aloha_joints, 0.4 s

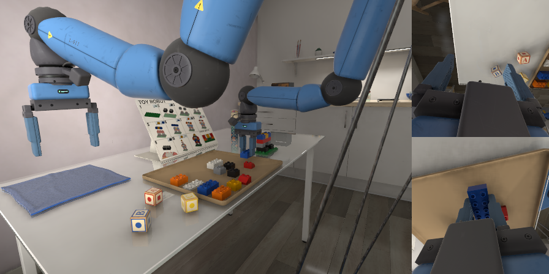R joints 4 9 85 0 -94 80, 489 -242 46, 0 0 -100, -99 -11 0, 30. L joints 20 19 96 0 -115 -20, 509 373 183, 0 0 -100, 0 -100 0, 94. Torso joints 714. Base. Camera -17 484 276, 70 -69 -19, -70 -71 -3
[0.351, 0.329, 1.672, 0.000, -2.002, -0.351, 1.00, 0.065, 0.149, 1.490, 0.001, -1.638, 1.393, 0.32, 0.714, 0.000, 0.000, 0.000]

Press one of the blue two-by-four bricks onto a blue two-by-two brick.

[0.351, 0.329, 1.672, 0.000, -2.002, -0.351, 1.00, 0.219, 0.231, 1.559, 0.001, -1.791, 1.240, 0.01, 0.714, 0.000, 0.000, 0.000]
